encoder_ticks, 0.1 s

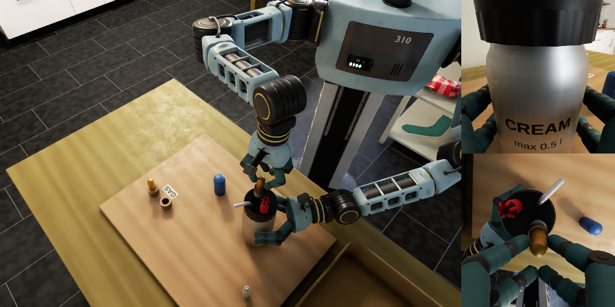R joints 97 41 -83 87 -86 102 -28, 519 -198 230, -1 -2 -100, -25 -97 2, 16, tips 19 -16 131, 19 16 131, -19 7 128, -19 -8 128. L joints 57 7 -91 64 -133 -12 -76, 553 -198 78, 42 -90 -10, -91 -42 1, 70, tips 18 42 131, 19 -44 131, -19 -45 131, -19 42 131. Torso joints 690. Base. Camera 913 -150 793, -59 -19 -78, -31 95 0
3153,2510,1098,3040,1074,3212,1729,16,19,-16,131,19,16,131,-19,7,128,-19,-8,128,2697,2127,1016,2775,532,1907,1188,70,18,42,131,19,-44,131,-19,-45,131,-19,42,131,690,0,0,2048

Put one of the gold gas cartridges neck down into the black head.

3160,2506,1102,3035,1079,3220,1730,29,19,-24,131,19,24,131,-19,17,129,-19,-18,129,2697,2127,1016,2776,532,1906,1188,55,18,14,127,20,0,120,-18,-2,121,-18,0,119,690,0,0,2048
